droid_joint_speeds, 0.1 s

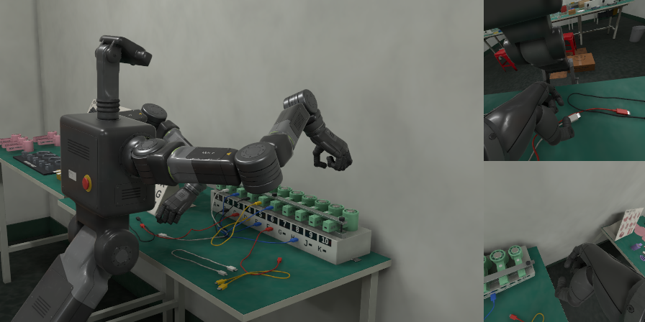R joints 114 76 -89 106 -107 90 -98, 472 -426 323, 14 26 -96, 65 -75 -11, 11, tips 18 28 107, 18 65 108, 7 44 74, -10 40 66, -21 40 60. L joints 93 21 -118 102 -55 82 95, 262 120 55, -13 39 -91, 95 31 -1, 14, tips 18 -27 106, 17 -67 108, 6 -44 74, -10 -41 66, -21 -39 60. Torso joints 296. Base. Camera -779 -1593 776, 60 76 -25, 78 -62 1

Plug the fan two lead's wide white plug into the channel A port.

[0.00, 0.00, 0.00, 0.00, 0.00, 0.00, 0.00, 0.88, 0.000, 0.000, 0.000, 0.000, 0.000, 0.000, 0.000, 0.000, 0.000, 0.000, 0.000, 0.000, 0.000, 0.000, 0.000, -0.08, -0.03, -0.04, -0.05, -0.06, -0.05, -0.02, 0.86, 0.000, 0.000, 0.000, 0.000, 0.000, 0.000, 0.000, 0.000, 0.000, 0.000, 0.000, 0.000, 0.000, 0.000, 0.000, 0.000, 0.000, 0.000, 0.00]
